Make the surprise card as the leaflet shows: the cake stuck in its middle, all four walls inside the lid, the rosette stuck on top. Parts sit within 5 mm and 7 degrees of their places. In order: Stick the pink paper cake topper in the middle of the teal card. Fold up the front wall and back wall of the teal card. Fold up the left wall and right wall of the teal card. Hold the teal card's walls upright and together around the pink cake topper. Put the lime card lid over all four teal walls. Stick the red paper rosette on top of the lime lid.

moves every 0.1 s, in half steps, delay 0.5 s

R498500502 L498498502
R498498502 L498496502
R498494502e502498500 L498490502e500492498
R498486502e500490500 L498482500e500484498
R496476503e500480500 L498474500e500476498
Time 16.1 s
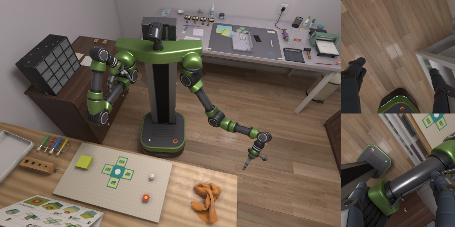C554 R419695453500599487428491431126t500425646i512574647m488574647e391709404 L638808375510599490427500431126t500575645i512426647m488426647e582776446

R496468503e500472500 L498466500e500468498
R496460503e502464500 L498458502e500458500
R498452502e502456500 L498450502e500450500
R498444502e502448500 L498442502e500444498
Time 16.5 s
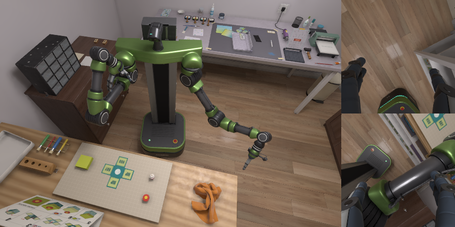C554 R419694453500599487428491431126t500425646i512574647m488574647e391709404 L638807375509599490427500431126t500575645i512426647m488426647e582776446

R498436502e502440500 L498434502e502442498
R498434502e502438500 L498432502e502442498
R498436502e502440500 L498434502e502442498
R498438502e502442500 L498436502e502442498
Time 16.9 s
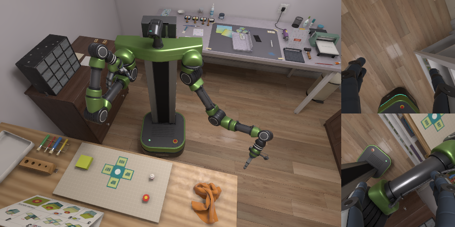C554 R419689453500599487428491431126t500425646i512574647m488574647e391705404 L638802375509599490427500431126t500575645i512426647m488426647e582772446

R496442503e502444500 L500438500e502442498
R497446505e500450500 L500444500e500444498
R497446505e500450500 L498444500e500444498
R498444502e502448500 L498444502e500444498
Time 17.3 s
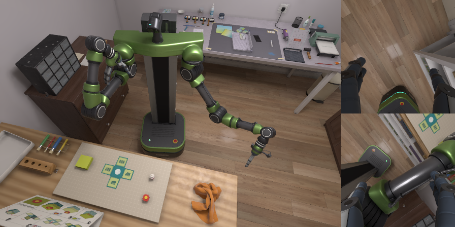C554 R419679453500599487428491431126t500425646i512574647m488574647e391695404 L638792375509599490427500431126t500575645i512426647m488426647e582763446

R498446502e502450500 L498444502e500444500
R498444502e502448500 L498442502e500444498
R498446502e502450500 L498442502e500444498
R496446503e502450500 L498442502e500444498
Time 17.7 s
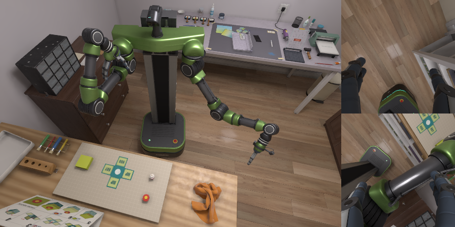C554 R419670453500599487428491431126t500425646i512574647m488574647e391685404 L638782375509599490427500431126t500575645i512426647m488426647e583754446

R496446503e502450500 L498444502e500444498
R496446503e502450500 L498444502e500444498
R498444502e502446500 L498442502e500444498
R499444504e502448500 L498442502e500444498
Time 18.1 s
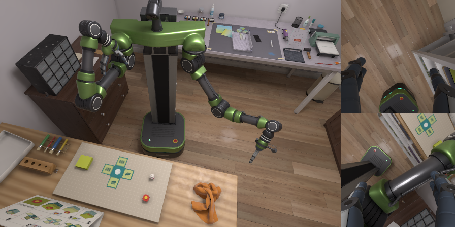C554 R419662453500599487428491431126t500425646i512574647m488574647e391677404 L638775375509599490427500431126t500575645i512426647m488426647e583745446

R499444504e502448500 L498442502e500444498
R496444503e502448500 L498442500e500444498
R496446503e502450500 L498444500e500444498
R496446503e502450500 L498444500e500444498
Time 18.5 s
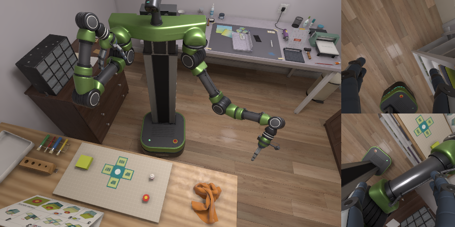C554 R419652453500599487428491431126t500425646i512574647m488574647e391668404 L638765375509599490427500431126t500575645i512426647m488426647e583736446

R498446502e502450500 L498444502e500444498
R498448502e502452500 L498444502e500444500
R498444502e502448500 L498442502e500444498
R497446505e502450500 L498442502e500444498
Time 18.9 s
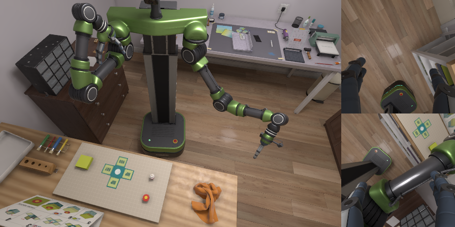C554 R419643453500599487428491431126t500425646i512574647m488574647e391659404 L638756375509599490427500431126t500575645i512426647m488426647e583727446

R497446505e502450500 L498444502e500444498
R497446505e502450500 L498442502e500444498
R496444503e502448500 L498442502e500444498
R498446502e502450500 L496444503e500446498
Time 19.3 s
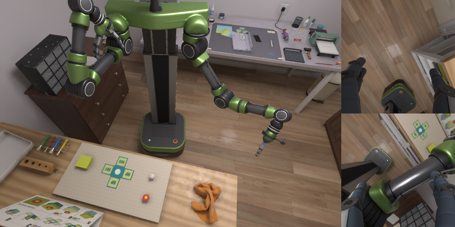C554 R419636453500599487428491431126t500425646i512574647m488574647e391650404 L638748375509599490427500431126t500575645i512426647m488426647e583718446

R498446502e502450500 L498444502e500446498
R498446502e502452500 L496446503e500446498
R496444503e502448500 L498442502e500444498
R496446503e502450500 L498444502e500444498
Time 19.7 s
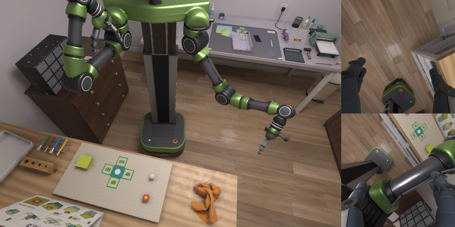C554 R419626453500599487428491431126t500425646i512574647m488574647e391641404 L639739375509599490427500431126t500575645i512426647m488426647e583710446

R497446505e502450500 L498444502e500444498
R497446505e502450500 L498444502e500444498
R497446505e502450500 L498444502e500444498
R496444503e502450500 L498442502e500444498
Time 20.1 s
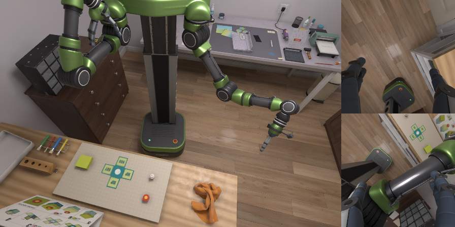C554 R419617453500599487428491431126t500425646i512574647m488574647e391633404 L638730375509599490427500431126t500575645i512426647m488426647e583701446

R498446502e504450499 L498442502e500444498
R498450502e504454499 L496446503e498446498
R498458502e504462499 L496454503e498446500
R496466503e502470500 L496464503e498456500
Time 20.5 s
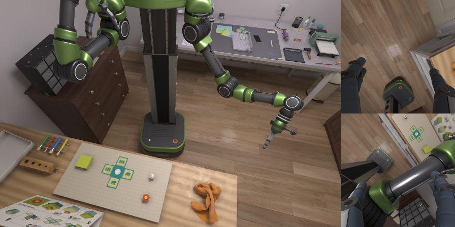C554 R419608453500599487428491431126t500425646i512574647m488574647e391624404 L639721375509599490427500431126t500575645i512426647m488426647e583692446

R497474505 L498472502e498466498
R497484505 L498482502
hold
hold
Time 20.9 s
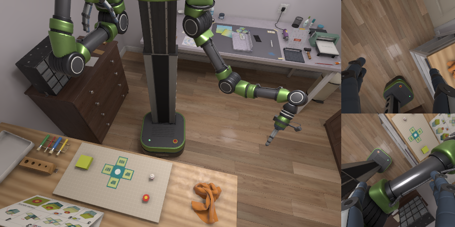C554 R419600453500599487428491431126t500425646i512574647m488574647e391615404 L638713375509599490427500431126t500575645i512426647m488426647e583684446

hold
hold
R496498503
hold
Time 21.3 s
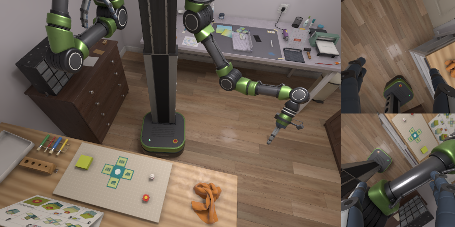C554 R419596453500599487428491431126t500425646i512574647m488574647e391611404 L638709375509599490427500431126t500575645i512426647m488426647e582678446

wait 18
R499500504502498498500
R499500506506496497500
R501500508511494496500
R501502508515492493500
R503502508521490492500
R506502509525486490500
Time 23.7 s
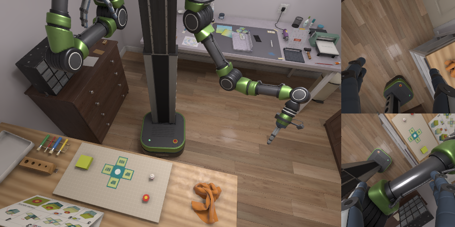C554 R419596453500599487428491431126t500425646i512574647m488574647e391610404 L639709375509599490427500431126t500575645i512426647m488426647e582678446

R506500511531484489500
R506498511534482486500
R506496511540480483500
R506494511544478482500
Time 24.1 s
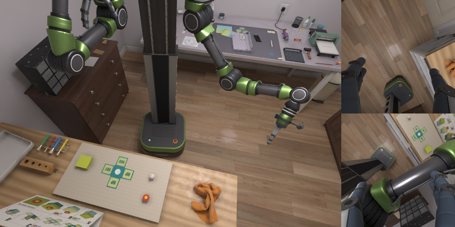C554 R419596454503600493430497428126t500425646i512574647m488574647e392613404 L639709375509599490427500431126t500575645i512426647m488426647e582678446

R506492509547476480500
R505490505553474479500
R504486501557474478500
R504482497563474475500
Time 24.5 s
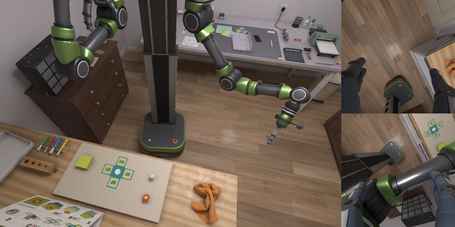C554 R421596455509599511437514423126t500425646i512574647m488574647e395621403 L639709375509599490427500431126t500575645i512426647m488426647e582677446

R502480489567472474500
R499478482571472474500
R497476472575472473500
R497476460578474472500
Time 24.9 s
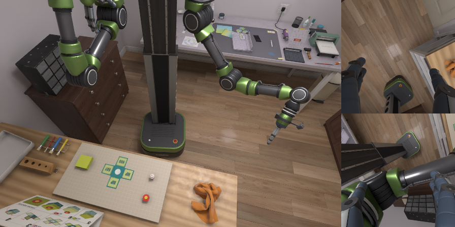C554 R422595457516593534449537423126t500425646i512574647m488574647e399633404 L638709375509599490427500431126t500575645i512426647m488426647e582678446

R497480446583474474500
R496486432587474473500
R498494417591476474500
R499506401595476476500
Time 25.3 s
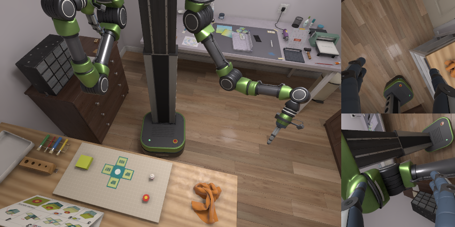C554 R423591456520567571470573439126t500425646i512574647m488574647e406650409 L639709375509599490427500431126t500575645i512426647m488426647e582678446

R505520388598478479500
R511540374602480480500
R517562365605482484500
R525588360607482488500
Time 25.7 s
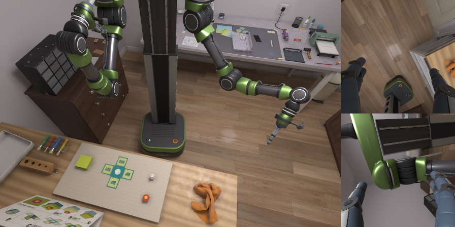C554 R423587447514525596490597476126t500425646i512574647m488574647e414668418 L639709375509599490427500431126t500575645i512426647m488426647e582678446

R532616357608482492500
R543644359611482497500
R550676364614482501500
R559712368619480506500
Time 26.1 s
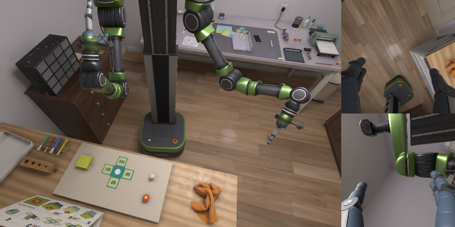C554 R424589428502470595502595530126t500425646i512574647m488574647e421685435 L639709375509599490427500431126t500575645i512426647m488426647e582678446

R571756368631472508500
R583800368642462510500
R591824379647454507500
R594826399642448502500
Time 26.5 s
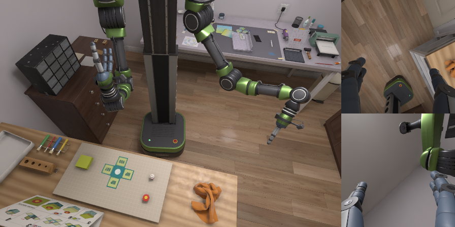C554 R429606404492421561500561579126t500425646i512574647m488574647e424698458 L639709375509599490427500431126t500575645i512426647m488426647e582678446

R592808423633448495500
R586782445624452489500
R575752465615456484500
R564720481606462482500
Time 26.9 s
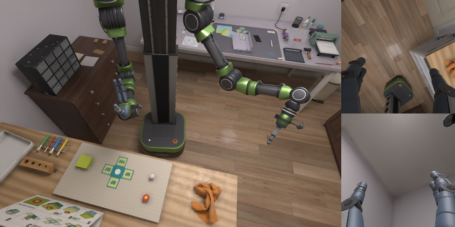C554 R441647380491401491483492598126t500425646i512574647m488574647e423705484 L639709375509599490427500431126t500575645i512426647m488426647e582678446

R551684491598470479500
R538652496591478476500
R524622500585484475500
R512594500581488476500
